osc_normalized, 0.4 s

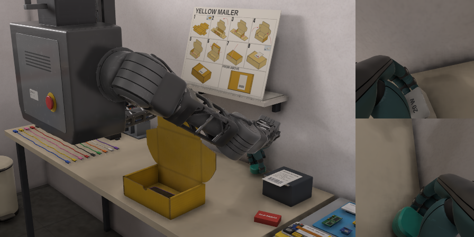R 689 -61 785, 20 -7 -98, 43 90 3, 39, tips 15 20 124, 23 74 125, 6 74 125, -10 40 62. L 647 352 789, 4 1 -100, -87 -49 -4, 48, tips 15 -16 124, 23 -78 125, 7 -78 125, -10 -40 62. Base. Camera -525 -1048 1440, 62 73 -29, 76 -65 -1

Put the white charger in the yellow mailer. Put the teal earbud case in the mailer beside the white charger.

[-0.271, -0.010, 0.255, 0.014, -0.155, -0.004, 0.49, 0.001, 0.007, -0.002, -0.002, -0.009, -0.006, 0.000, -0.009, -0.002, 0.000, 0.003, -0.020, -0.258, -0.020, 0.250, 0.015, -0.179, 0.000, 0.33, -0.002, -0.007, -0.001, 0.000, 0.008, -0.001, -0.003, 0.009, 0.001, 0.000, -0.003, -0.020, 0.000, 0.000, 0.000]
